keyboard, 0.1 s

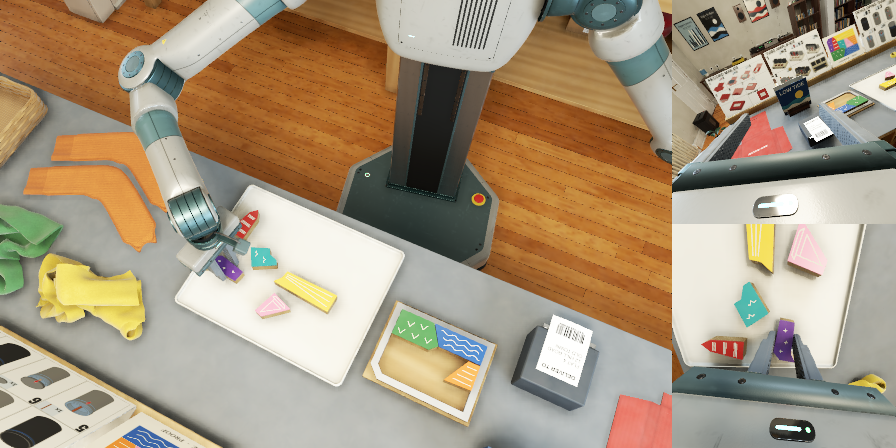R -283 1085 423, 0 100 0, -57 0 -82, 32. L 550 773 314, -57 33 -75, -74 19 65, 128. Base. Camera 1115, -4 90 43, 100 4 0

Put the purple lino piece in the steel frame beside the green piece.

R> x10
